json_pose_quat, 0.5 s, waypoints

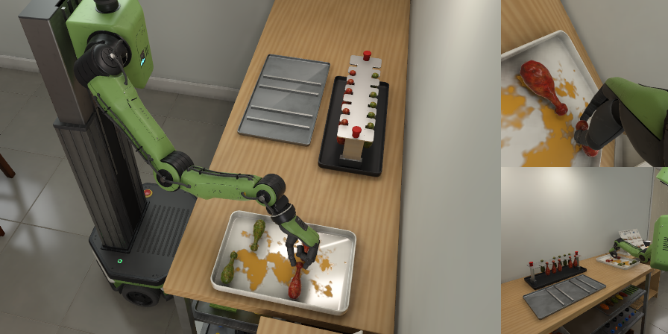R 664 -467 41, -4 -48 -88, 100 -7 0, 7, tips 15 30 124, 15 61 125, 6 44 69, -10 40 61. Base. Camera 670 -1179 1200, -13 66 -74, 98 17 -1
{"arm": {"position": [0.664, -0.467, 0.041], "rotation": [0.168, 0.710, 0.659, -0.181], "gripper": 0.007, "thumb": [0.015, 0.030, 0.124], "index": [0.015, 0.061, 0.125], "middle": [0.006, 0.044, 0.069], "ring": [-0.010, 0.040, 0.061]}, "base": [0.000, 0.000, 0.000]}

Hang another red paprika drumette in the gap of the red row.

{"arm": {"position": [0.662, -0.491, 0.083], "rotation": [0.181, 0.706, 0.655, -0.197], "gripper": 0.000, "thumb": [0.015, 0.034, 0.123], "index": [0.016, 0.057, 0.124]}, "base": [0.000, 0.000, -0.001]}
